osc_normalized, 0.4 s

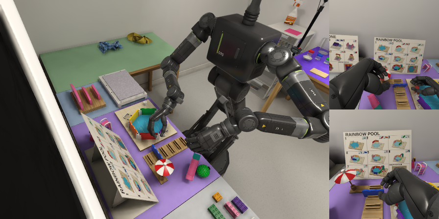R 523 69 120, 28 57 -77, 94 -32 10, 18, tips 15 30 124, 21 63 125, 4 63 125, -13 63 122, -27 65 109. L 489 243 263, 16 -62 -76, -97 -26 0, 18, tips 15 -30 125, 21 -63 125, 4 -63 126, -12 -63 122, -27 -65 109. Base. Camera 884 550 884, -45 -56 -70, -82 56 8

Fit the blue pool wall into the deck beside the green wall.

[0.173, 0.142, -0.098, -0.021, 0.035, 0.393, 0.62, 0.000, 0.000, 0.000, 0.000, 0.000, 0.000, 0.000, 0.000, 0.000, 0.000, 0.000, 0.000, 0.000, 0.000, 0.000, 0.002, 0.000, -0.001, 0.000, 0.000, 0.000, 0.64, 0.000, 0.000, 0.000, 0.000, 0.000, 0.000, 0.000, 0.000, 0.000, 0.000, 0.000, 0.000, 0.000, 0.000, 0.000, 0.000, 0.000, 0.000]
